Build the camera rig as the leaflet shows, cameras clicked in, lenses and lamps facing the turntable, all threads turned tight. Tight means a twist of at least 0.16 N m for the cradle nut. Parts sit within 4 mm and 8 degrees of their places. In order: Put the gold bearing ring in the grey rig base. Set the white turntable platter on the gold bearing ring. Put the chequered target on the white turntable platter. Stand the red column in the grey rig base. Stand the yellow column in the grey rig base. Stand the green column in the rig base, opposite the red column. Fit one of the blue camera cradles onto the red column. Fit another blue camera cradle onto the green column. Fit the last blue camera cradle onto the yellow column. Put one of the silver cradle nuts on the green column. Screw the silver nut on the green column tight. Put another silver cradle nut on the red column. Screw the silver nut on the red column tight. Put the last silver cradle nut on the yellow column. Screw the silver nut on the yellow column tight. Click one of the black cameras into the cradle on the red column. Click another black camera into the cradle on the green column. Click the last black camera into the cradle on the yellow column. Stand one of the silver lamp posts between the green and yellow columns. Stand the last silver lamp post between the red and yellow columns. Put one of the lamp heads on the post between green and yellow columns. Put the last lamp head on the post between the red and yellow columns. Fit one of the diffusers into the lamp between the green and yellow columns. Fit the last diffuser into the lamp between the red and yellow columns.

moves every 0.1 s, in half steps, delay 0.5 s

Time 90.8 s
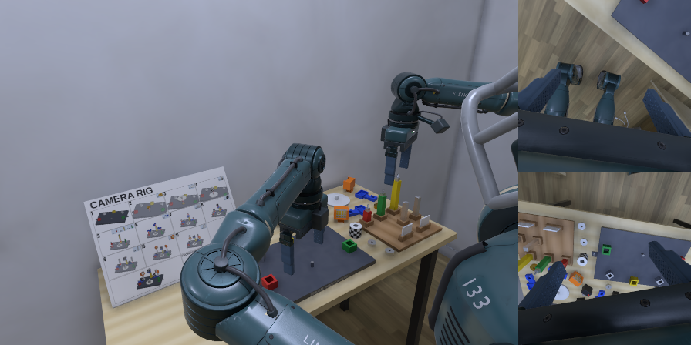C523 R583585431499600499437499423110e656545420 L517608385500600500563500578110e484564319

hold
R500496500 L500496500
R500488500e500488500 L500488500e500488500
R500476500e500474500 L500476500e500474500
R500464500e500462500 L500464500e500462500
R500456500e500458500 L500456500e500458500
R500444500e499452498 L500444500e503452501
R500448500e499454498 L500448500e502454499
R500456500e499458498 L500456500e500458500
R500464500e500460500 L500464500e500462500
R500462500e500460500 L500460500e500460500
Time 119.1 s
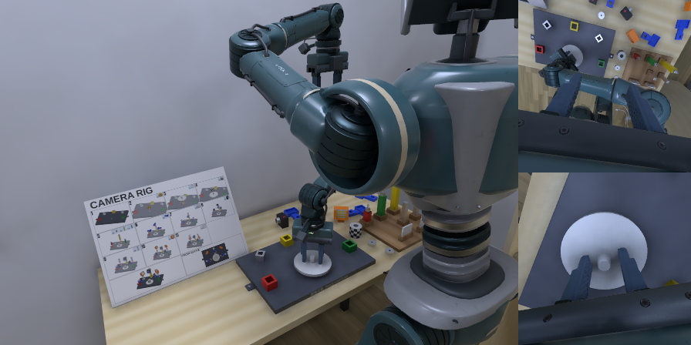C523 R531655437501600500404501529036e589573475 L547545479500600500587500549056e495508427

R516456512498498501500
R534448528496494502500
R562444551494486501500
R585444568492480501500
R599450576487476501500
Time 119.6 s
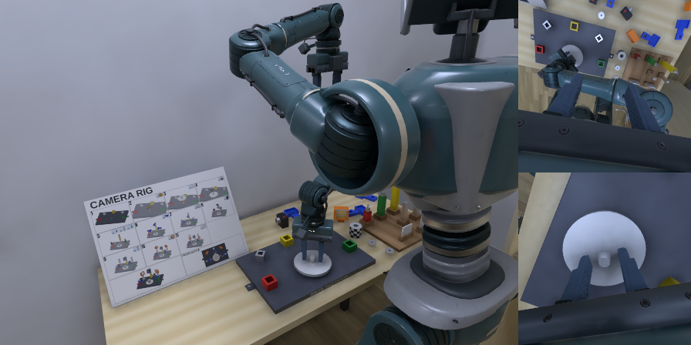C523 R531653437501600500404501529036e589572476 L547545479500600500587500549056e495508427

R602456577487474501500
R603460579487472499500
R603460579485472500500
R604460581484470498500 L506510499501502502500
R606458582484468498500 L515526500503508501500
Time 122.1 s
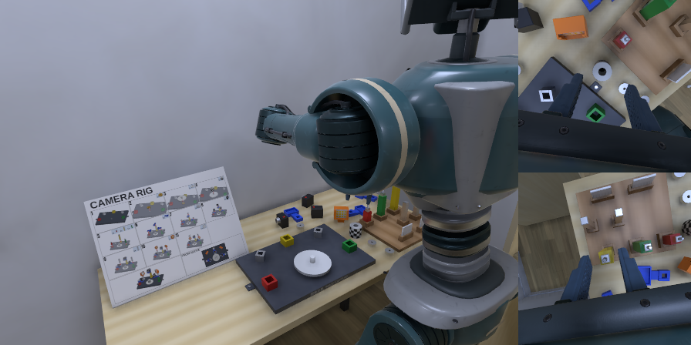C523 R620620506517593467412499453036e671543488 L575636479510598516582501443056e508556438

hold
hold
L498518501
L498538501498500501500
L497544499
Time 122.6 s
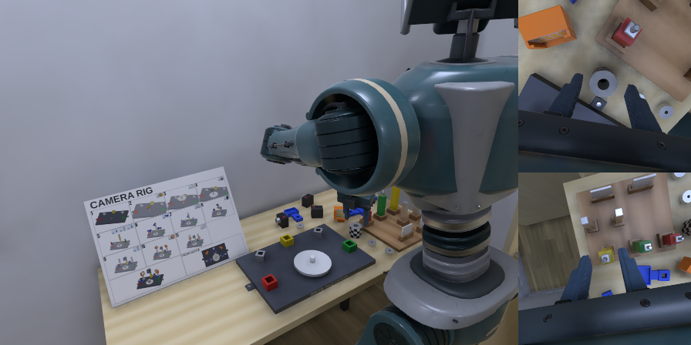C523 R620620506517593467412499453036e671543488 L575650479513598517577500436056e509563436

L500534500
L500522500
L500512500
L500504500
L500502500
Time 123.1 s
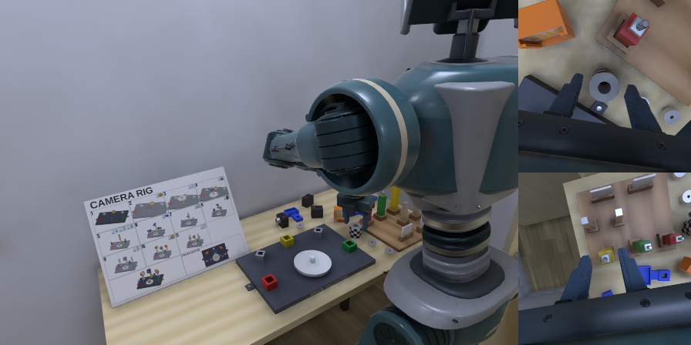C523 R620620506517593467412499453036e671543488 L575656479513598516577500436056e511567435

hold
hold
L500500500500500500460
L500500500500500500460
L500500500500500500460
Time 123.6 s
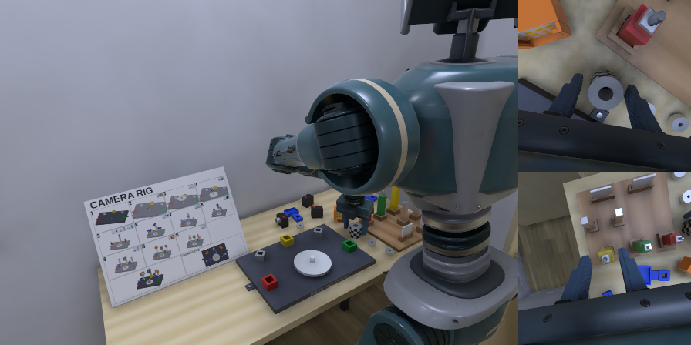C523 R620620506517593467412499453036e671543488 L575659479513598516577500437056e513569435

L500500500500500500460
L500500500500500500463
hold
L500498500
L500492500e500488504
L500484500
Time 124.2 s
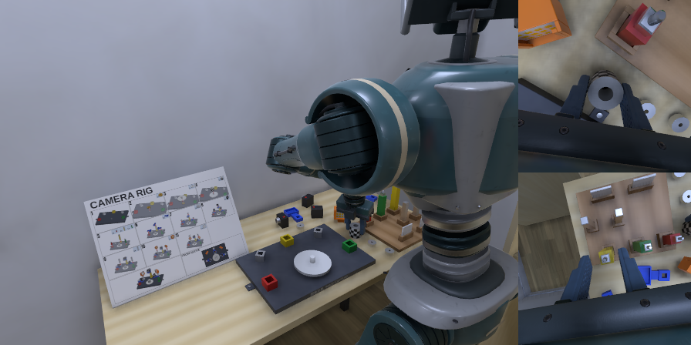C523 R620620506517593467412499453036e671543488 L575659479513598516577500437037e513569435

L497470497
L489458490
L470446472500502500500
L450442452500504500500
L430450435500506500500e411450476
R500500500 L416462424500508500500e405452463
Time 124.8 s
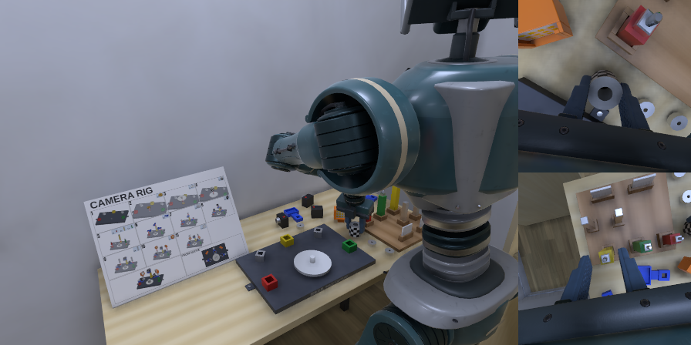C523 R620620506517593467412499453036e671543488 L575658479513598516577500436036e512567435

L410474415498508501500
L406480412498508501500
L406488411498508501500
L409494413500508500500e419474422
L418502425500506500500e434476426
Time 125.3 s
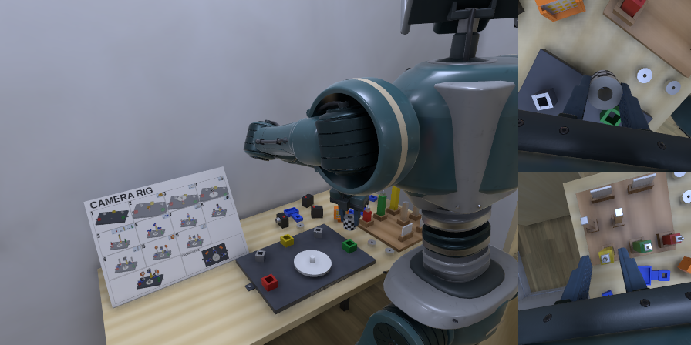C523 R620620506517593467412499453036e671543488 L565645470513598517576501435036e497557433

L432512436498506501500e445496426
L455520457e465518441
L476522476e480526461
L492514492e494516485
L497506499
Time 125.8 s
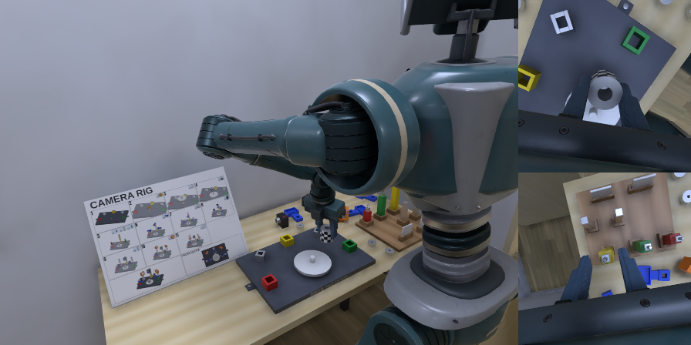C523 R620620506517593467412499453036e671543488 L542640447515598516571501429036e473549416

hold
hold
L501506502
L499512503
L499516503
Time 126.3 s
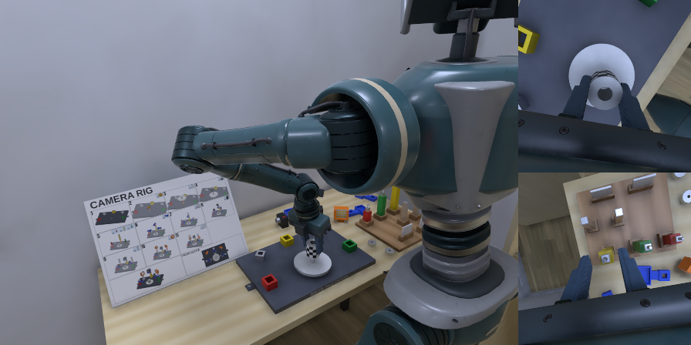C523 R620620506517593467412499453036e671543488 L531644437515598514569500427036e464551403

L498518501
L500526500
L502530499
L500522500
hold
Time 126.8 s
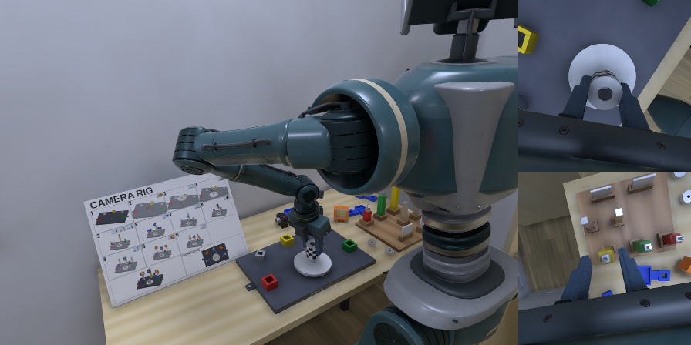C523 R620620506517593467412499453036e671543488 L531645437515598514569500428036e465552403

hold
L500504500500500500516
hold
hold
hold
